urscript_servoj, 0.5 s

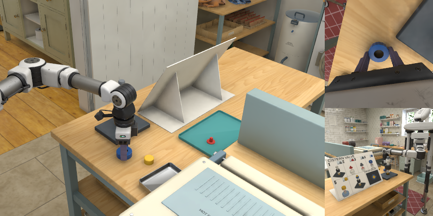R joints -11 86 89 111 94 92 148, 571 -326 17, 0 0 -100, 93 37 0, 53. Torso joints 575. Base. Camera -331 -782 845, 79 29 -54, 36 -93 4
servoj([-0.1922, 1.4990, 1.5614, 1.9397, 1.6337, 1.6090, 2.5819])
rq_move(131)
set_torso([0.575])
set_base([0.000, 0.000, 0.0000])

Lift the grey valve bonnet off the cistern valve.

servoj([-0.1913, 1.4987, 1.5627, 1.9384, 1.6334, 1.6092, 2.5814])
rq_move(87)
